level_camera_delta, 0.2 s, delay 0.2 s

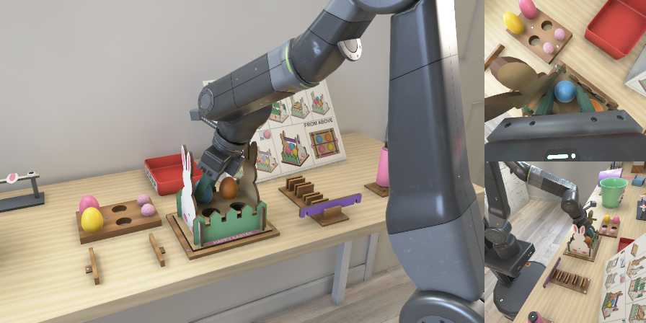R -79 400 761, -41 90 17, 38 0 93, 42. Base. Camera 1269, 0 40 92, 100 -1 0

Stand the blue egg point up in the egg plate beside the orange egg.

R499507502500500500515 B500500500
